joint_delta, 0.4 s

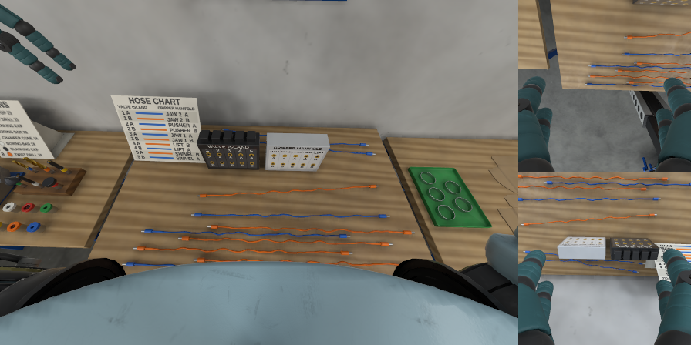R joints 143 7 -101 56 138 -115 -35, 413 -31 1519, -1 0 -100, 0 100 0, 112, tips 19 -66 131, 19 66 131, -19 66 131, -19 -66 131. L joints -4 128 25 92 130 -104 107, 397 382 1425, 0 0 -100, 0 -100 0, 112, tips 19 66 131, 19 -66 131, -19 -66 131, -19 66 131. Torso joints 891. Base. Head 0 60. Camera 122 3 1575, 50 0 -86, 0 -100 0

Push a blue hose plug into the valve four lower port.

R383544536590418518506500 L497501500498500501499500 B500500500
